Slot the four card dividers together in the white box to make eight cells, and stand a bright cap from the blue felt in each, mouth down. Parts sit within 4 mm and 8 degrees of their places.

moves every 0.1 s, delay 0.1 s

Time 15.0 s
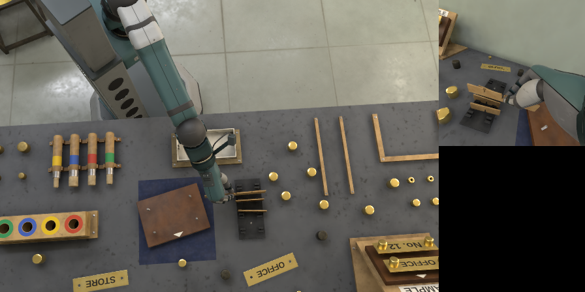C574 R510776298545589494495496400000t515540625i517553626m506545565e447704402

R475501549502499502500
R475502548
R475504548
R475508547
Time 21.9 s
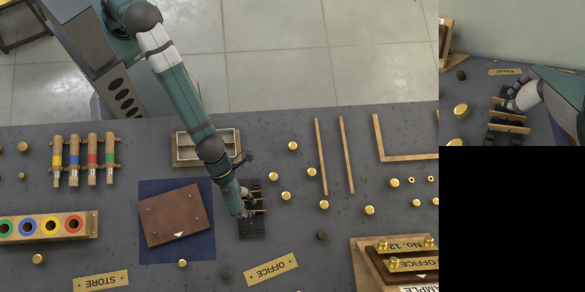C574 R527786286558581490487498401006t516531624i516562626m507544574e456715392

R500510496
R499509499500500500500
R499507500
R500506500
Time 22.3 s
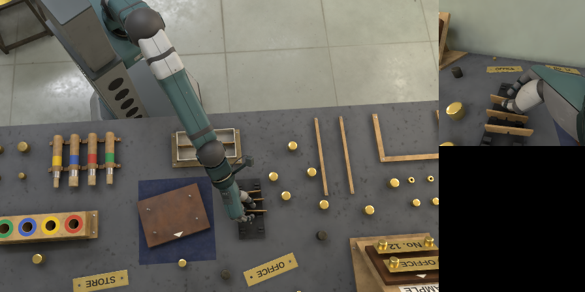C574 R527790285558581490487498401006t516531625i516562626m507544574e457718390

R500505500
R500503500
R500502500
hold
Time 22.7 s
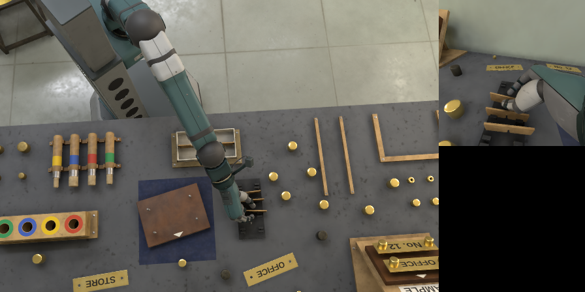C574 R527792285558581490487498401006t516531624i516562626m507544574e457719389

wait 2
Rt499505500i500495500
hold
Rt500505500i501494500
Rt500505500i501494500
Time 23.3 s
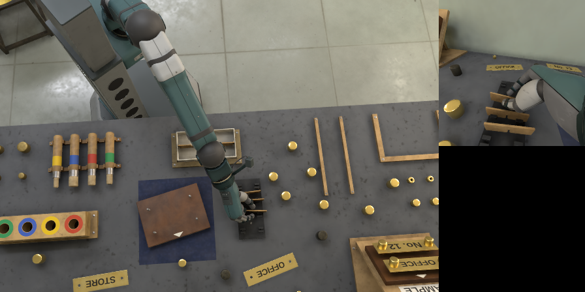C574 R527792284558581490487498401002t515534625i516559626m507544574e457719389

Rt500505500i501494500
Rt500505500i500495500
Rt500501499
Rt501505498i501494498m500500499
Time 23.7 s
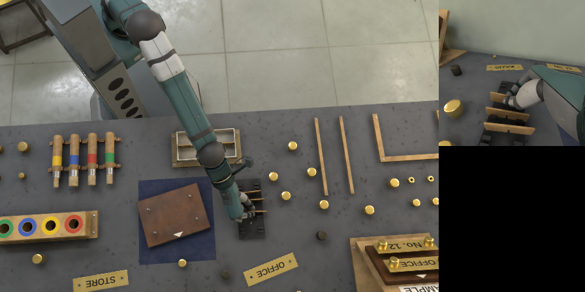C574 R527792284558581490487498401000t515539625i516554626m507544574e457719389

R500497500t501507497i502492497m500500497
R500491500i501493497
R500483500t501508498m500500497
R500475500m500500497
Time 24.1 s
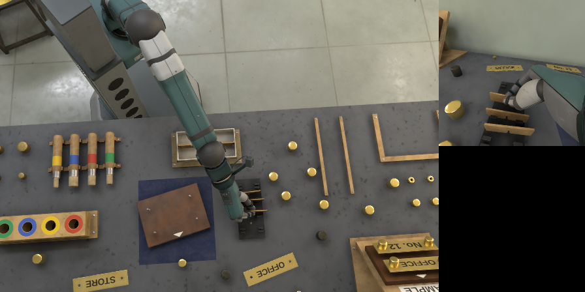C574 R527791284558581490487498401000t515539624i517552626m507544572e457718390

R500475501i501493498m500500497
R500481501
R500488500m500500497
hold
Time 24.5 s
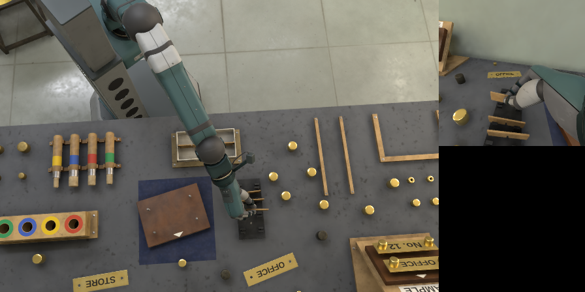C574 R527781285558581490487498401000t515540624i516553626m507544568e456716392

R500498500
Rm500501498
R500500500
hold
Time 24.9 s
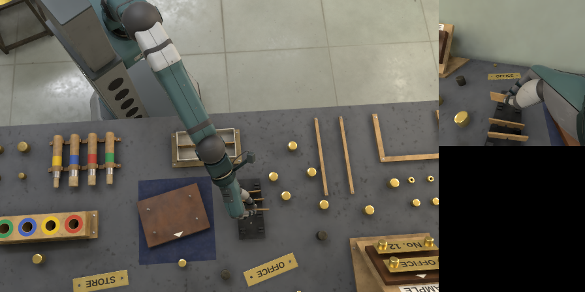C574 R527780285558581490487498401000t515540625i516553626m507544565e455715392

hold
B501500499
B505500495
B511500490
B517500484
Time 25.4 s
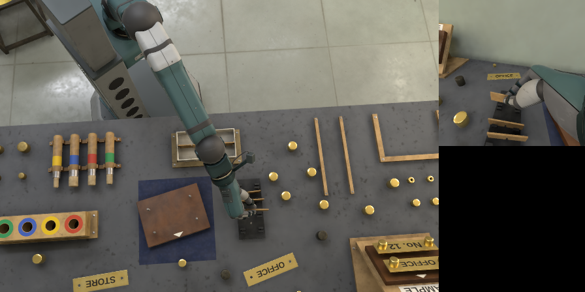C574 R527780284558581490486498401000t515540625i516553626m507545565e456715392

B523500479
R499500500 B528499474
B533499469
B538499465
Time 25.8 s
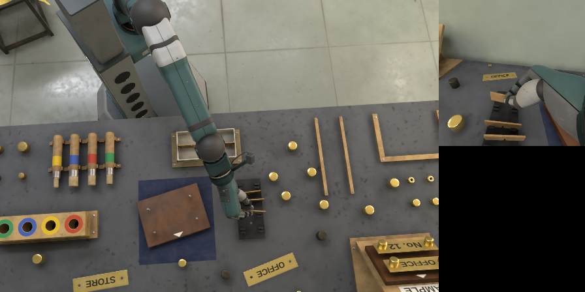C574 R524780283557581486479498402000t515540625i516553626m507545565e460715396

R500500500 B543498461
B549498455
B553498453
B556497450
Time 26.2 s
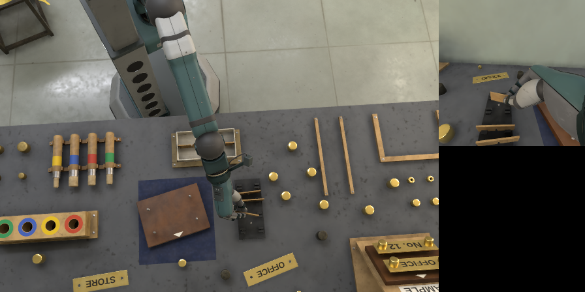C574 R520780282555581479467498406000t515540625i516553626m507545565e470715401

B559497445
R499500499 B563497443
B567496440
B570496436
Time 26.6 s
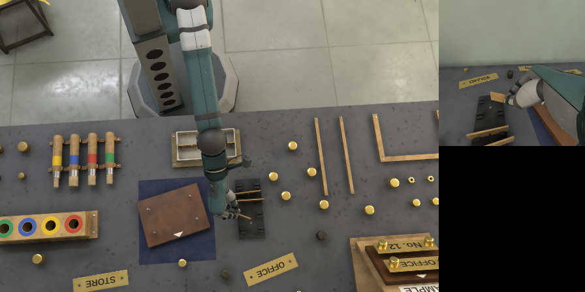C574 R514780282551581470452498412000t515540625i516553626m507545565e484715407

R499500500 B571496436
B572495435
B574495432
B574495434
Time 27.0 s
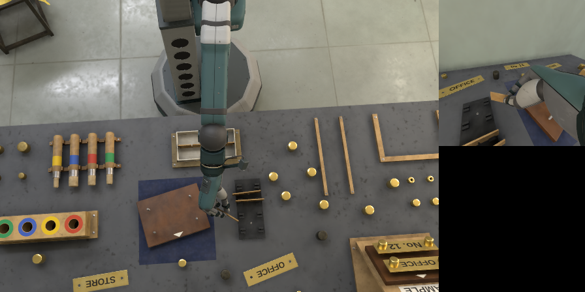C574 R506780283543581460435497424000t515540625i516553626m507545565e502715411

R500500500500500500500 B574495434
B574495432
B574495433
B573495435
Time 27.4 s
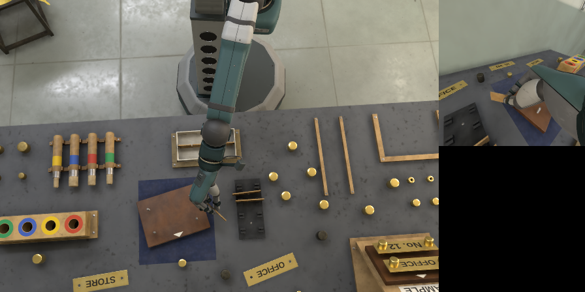C574 R500780285536581453423497437000t515540625i516553626m507545565e521715412

B572495436
B569495438
B566496441
B564496444
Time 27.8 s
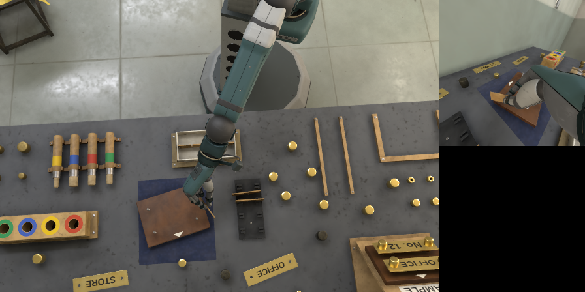C574 R493780288524581446411497455000t515540625i516553626m507545565e540715409

R501500499 B561496446
B557496448
B554497453
B549497458
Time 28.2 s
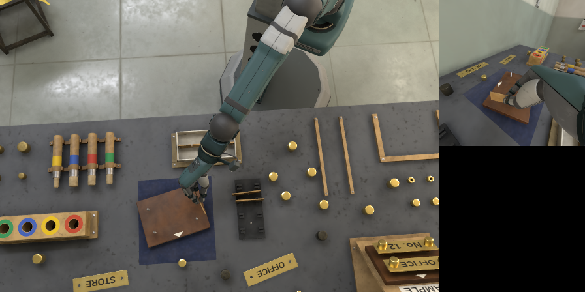C574 R488780292515581443404497471000t515540625i516553626m507545565e555715403

B545498462
B539498467
R500500500 B534498472
B530499476
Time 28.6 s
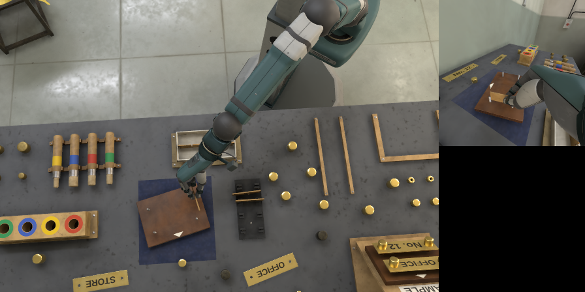C574 R485780295508581442402497483000t515540625i516553626m507545565e565715397

B524499484
R501500499 B518499488
B512499491
B507499495
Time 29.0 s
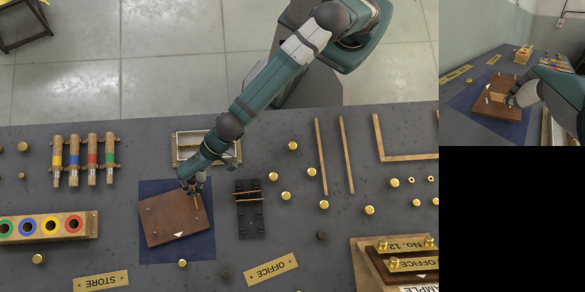C574 R485780296505581441401497488000t515540625i516553626m507545565e571715393

hold
Rt500507498
hold
hold
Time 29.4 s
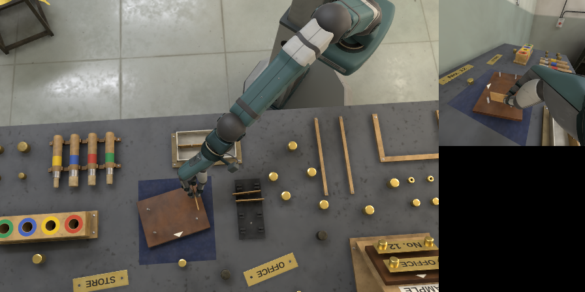C574 R486780295505581441401498488000t515539625i516553626m507545565e572715392

hold
hold
hold
hold
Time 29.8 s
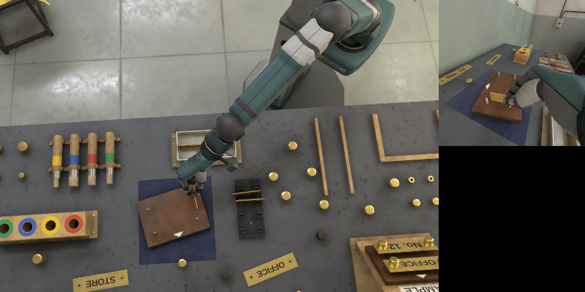C574 R485780296505581441401498488000t515539625i516553626m507545565e572715392

R502498510499501500500 B500500500
R505497522499502501500
R508496536498504501500
R509499546497505501500
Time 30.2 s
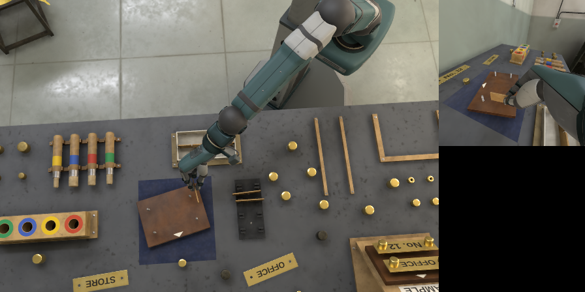C574 R486779300503580440401497490000t515540625i516553626m507545565e574712395

R510501552497506501500
R511503553498506501500
R510506552498506501500
R509509548498506501500
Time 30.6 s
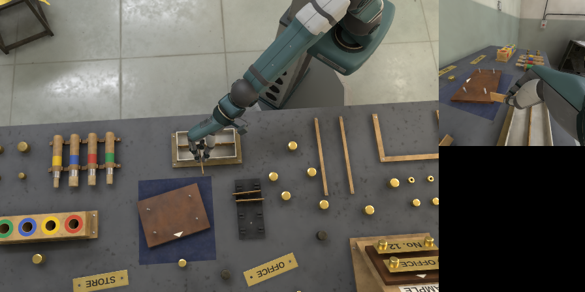C574 R491780324495577437400494500000t515540625i516553626m507545565e581701406

R507510536498505501500
R504510521499503500500
R501507509
R499503504
